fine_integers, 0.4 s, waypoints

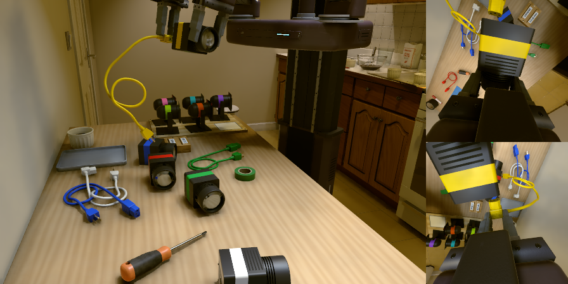R 429 -121 392, 22 2 -98, 98 0 22, 26. L 409 23 380, 20 -17 -96, -98 0 -21, 61. Base. Camera 978 703 434, -62 -70 -35, -75 66 0
42937,-12091,39249,21075,21193,2538,2585,40910,2302,38021,-21633,22011,-4105,6144,0,0,0

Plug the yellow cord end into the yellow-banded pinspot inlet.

42359,-11484,38747,21089,21189,2554,0,40908,2296,38143,-21645,22019,-4162,5145,13,0,2
